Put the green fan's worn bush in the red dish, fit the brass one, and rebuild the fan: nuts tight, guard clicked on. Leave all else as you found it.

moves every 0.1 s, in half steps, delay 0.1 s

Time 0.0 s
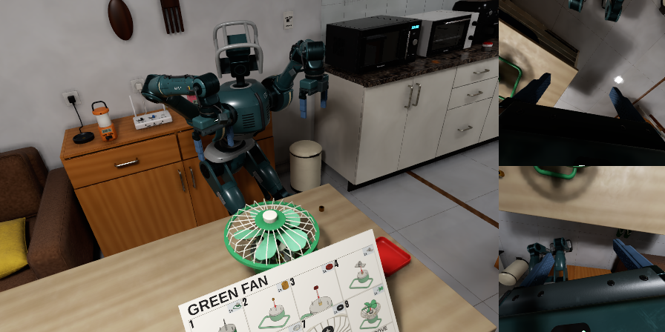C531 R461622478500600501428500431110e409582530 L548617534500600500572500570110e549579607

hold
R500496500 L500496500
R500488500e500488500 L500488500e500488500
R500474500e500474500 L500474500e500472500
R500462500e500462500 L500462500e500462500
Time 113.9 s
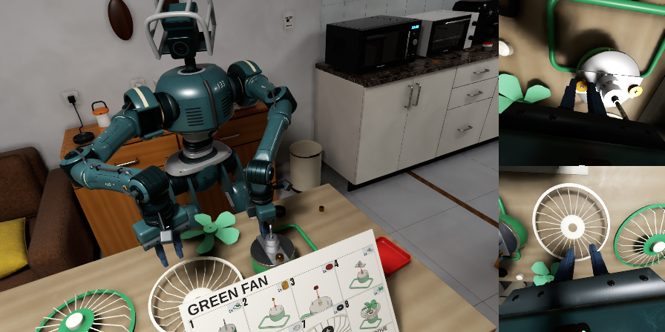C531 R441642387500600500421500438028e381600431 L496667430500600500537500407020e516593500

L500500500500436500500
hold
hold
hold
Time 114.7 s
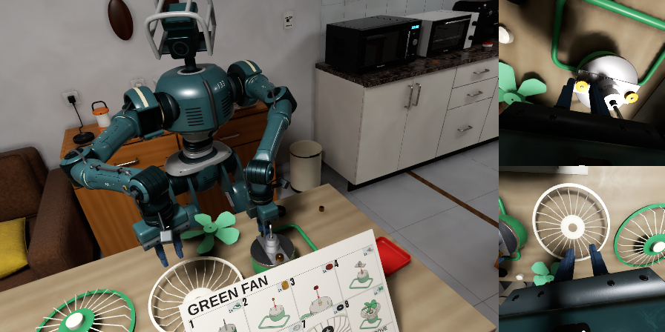C531 R441642387500600500421500438028e381600431 L496667430500600500532500405028e516593500

L500502500500610500500
L499502502500610500500
L500500500500610500500
L500498500500610500500
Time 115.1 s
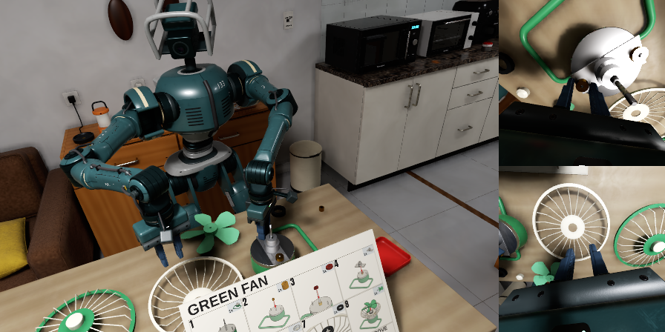C531 R441642387500600500421500438028e381600431 L495668430500600500452500412028e516594500

L500500500500610500500
L500500500500610500500
L500500500500610500500
L500500500500612500500
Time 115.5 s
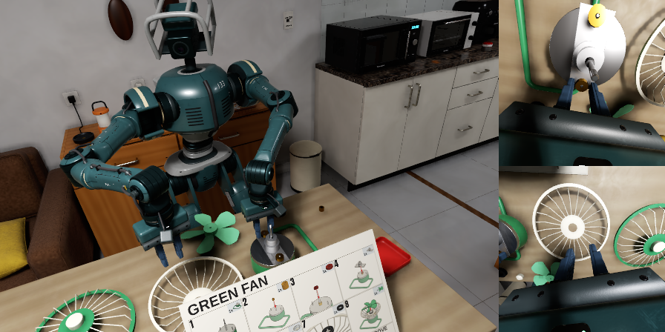C531 R441642387500600500421500438028e381600431 L495667430500600500403500475028e517596500

L500500500500612500500
L500500500500610500500
L500500500500610500500
L500502500500610500500
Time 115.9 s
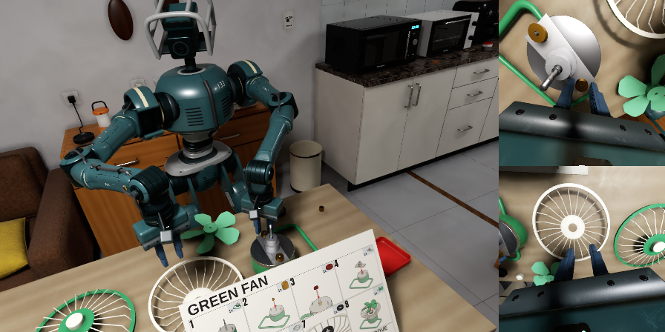C531 R441642387500600500421500438028e381600431 L496667430500600500416500555028e517597500

L500500500500610500500
L500500500502610501500
L500500500502610501500
L498500499500612500500
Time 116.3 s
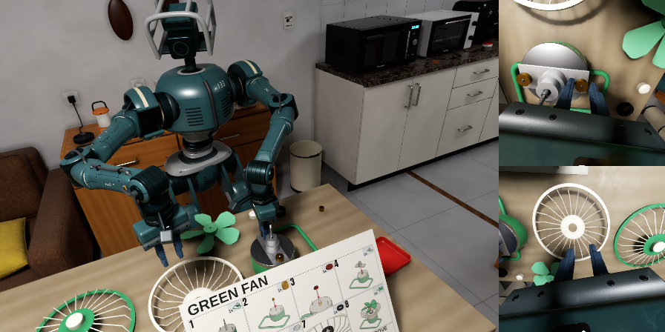C531 R441642387500600500421500438028e381600431 L496667430500600501483499599028e518598500

L500500500499612502500
L500500500500610500500
L500500500500610500500
L500500500500610500500
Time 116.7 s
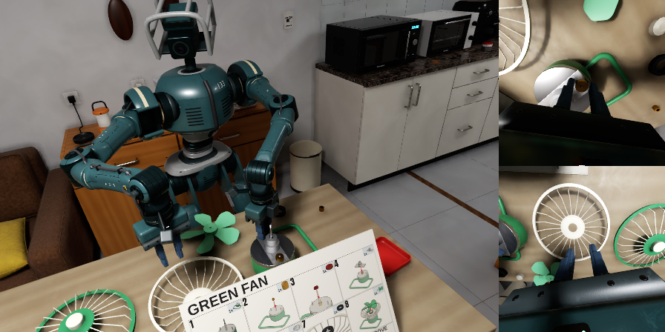C531 R441642387500600500421500438028e381600431 L495667430500600500562500579028e518599500

L500500500500610500500
L500500500500602500472
L500500500500562500500
L500500500500514500500e498492499
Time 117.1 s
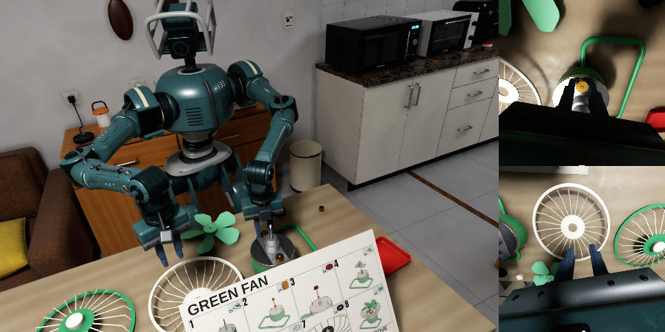C531 R441642387500600500421500438028e381600431 L496667430500600500599500515023e518600500

L500500500500456500500
L500500500500412500500
L500500500500392500500
L500500500500390500500
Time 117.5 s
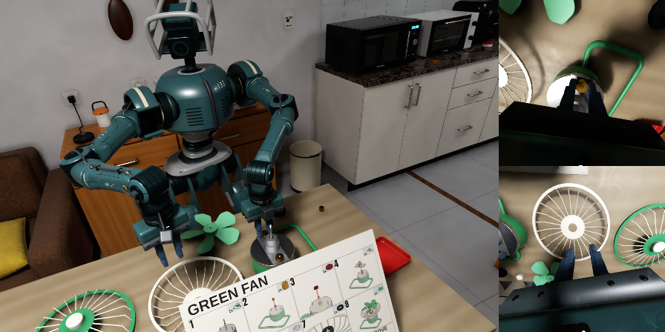C531 R441642387500600500421500438028e381600431 L496667430500600500585500552022e518599500

L500500500500390500500
L500500500500390500500
L500500500500390500500
L500500500500390500500
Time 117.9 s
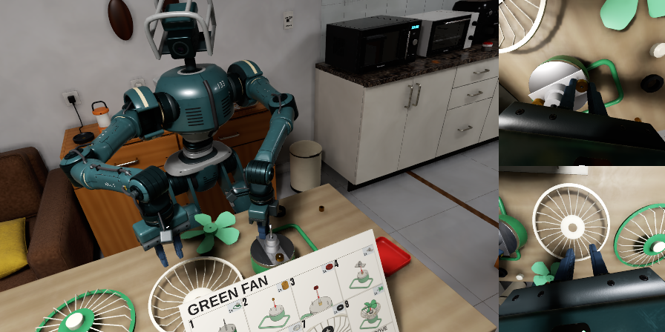C531 R441642387500600500421500438028e381600431 L495667430500600500519500598022e518598500

L500500500500390500500
L500500500500390500500
L502500501500390500500
L502500501501390498500
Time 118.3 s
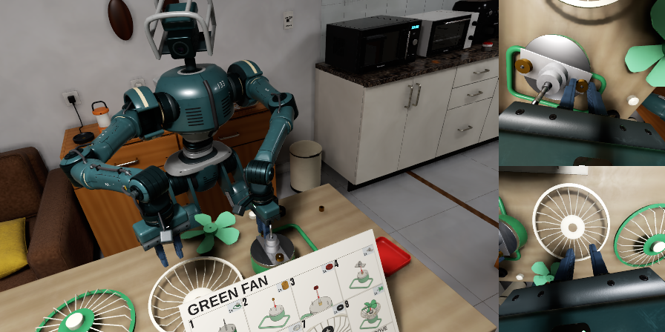C531 R441642387500600500421500438028e381600431 L495667430500600500441500581022e518598500

L502500501501390498500
Re500502500 L500500503500390500500e496488499
L499500502500388500500
L499500502500390500500
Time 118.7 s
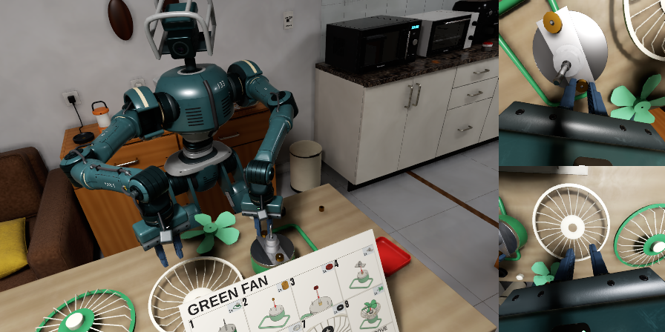C531 R441642387500600500421500438028e381600431 L496667430500600500401500512022e517596500

L499500502500390500500
L499500502500390500500
L499500502500390500500
L499500502502390501500
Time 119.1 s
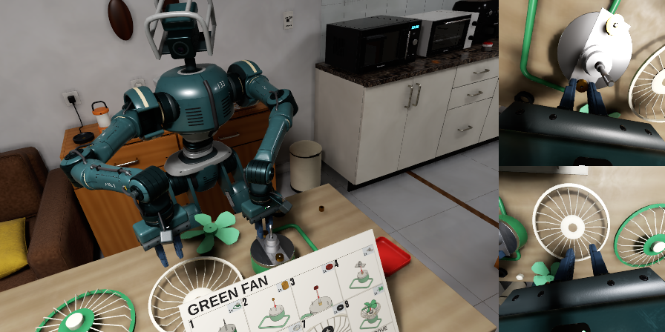C531 R441642387500600500421500438028e381600431 L496667430500600500424500435022e517595500

L499500502502390501500
L499500502500390500500
L499500502500390500500
L499500502502390501500
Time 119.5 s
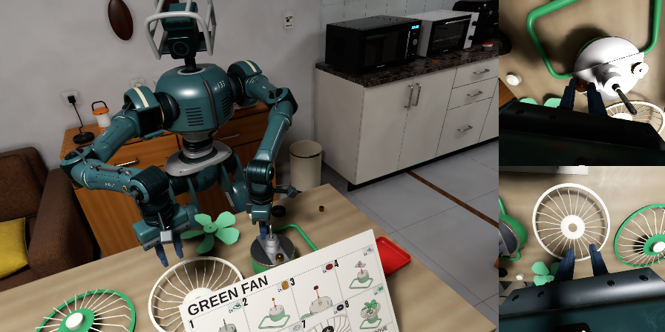C531 R441642387500600500421500438028e381600431 L496667430500600500496500400022e516594500

L499500502500390500500
L497500500500396500500
L498500499502434501500
hold
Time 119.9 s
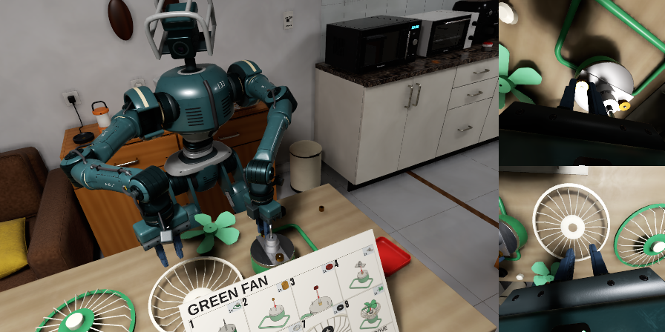C531 R441642387500600500421500438028e381600431 L496667430500600500566500425022e516592500

hold
L498500499500500500500
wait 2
L498500499500546500510
L498500499500594500506
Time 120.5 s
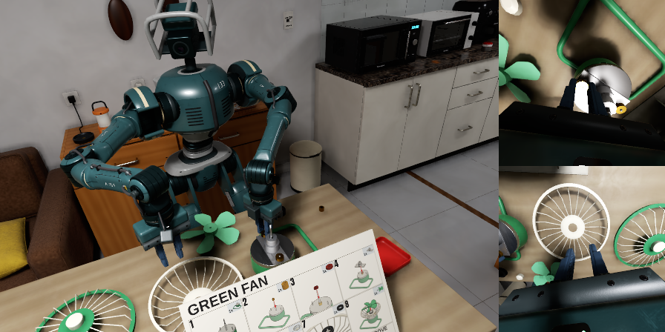C531 R441642387500600500421500438028e381600431 L496667430500600500569500428022e515592499

L500500500502612501500
L502500501500612500500
L502500501500610500500
L500500500500610500500
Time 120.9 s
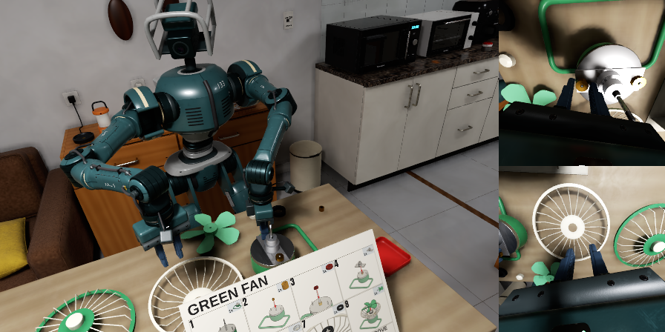C531 R441642387500600500421500438028e381600431 L495667430500600500501500400028e516594500

L501500498500610500500
L500500500500612500500
L500500500500612500500
L502502501500612500500
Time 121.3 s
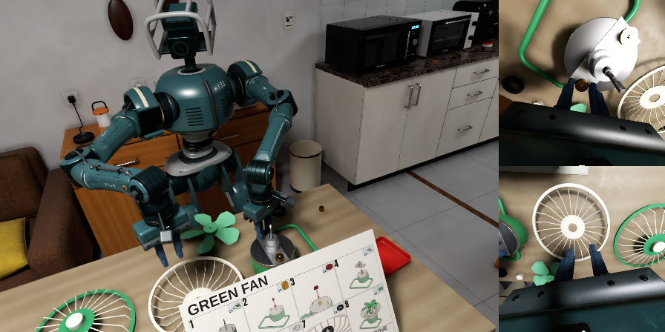C531 R441642387500600500421500438028e381600431 L495667430500600500427500432028e517595500

L500500500500610500500e503500500
L500500500500610500500
L498500499500612500500
L500500500502612501500
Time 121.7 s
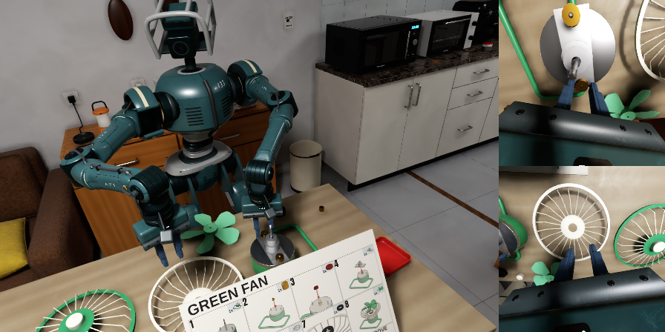C531 R441642387500600500421500438028e381600431 L495667430500600500400500508028e517596500

L500500500502610501500
L500500500499610502500
L500500500499612502500
L500500500500612500500
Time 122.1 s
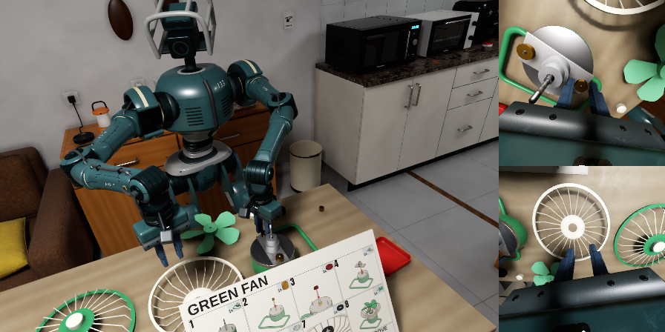C531 R441642387500600500421500438028e381600431 L495667430500600500438500579028e517598500

L500500500500612500500
L500500500500612500500
L500500500500610500500
L500500500500610500500
